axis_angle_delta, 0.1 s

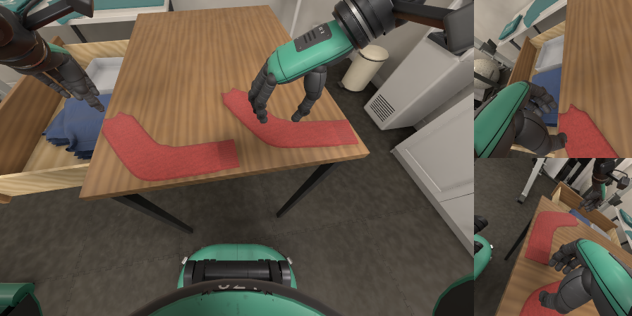R 398 -78 967, -1 0 -100, 4 100 0, 43, tips 15 18 124, 21 76 125, 4 76 125, -12 77 121, -27 78 110. L 480 318 937, 2 -2 -100, -79 -61 0, 43, tips 15 -18 124, 21 -76 125, 4 -76 125, -13 -76 121, -28 -78 109. Base. Head 0 46. Camera 177 0 1186, 51 0 -86, 0 -100 0

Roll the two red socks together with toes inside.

right position: -0.6 3.6 -1.9; rotation: -0.01 -0.04 1.00 3.3; gripper: 4.3; thumb: 0.0 0.0 0.0; index: 0.0 0.0 0.0; middle: 0.0 0.0 0.0; ring: 0.0 0.0 0.0; little: 0.0 0.1 0.0
left position: 0.0 0.0 -1.5; rotation: 0.25 0.25 0.94 2.0; gripper: 4.3; thumb: 0.0 0.1 0.0; index: 0.0 0.0 0.0; middle: 0.0 0.0 0.0; ring: 0.0 0.1 0.0; little: 0.0 0.0 0.0
base: 0.0 0.0 0.0
head: 0.0 -0.1
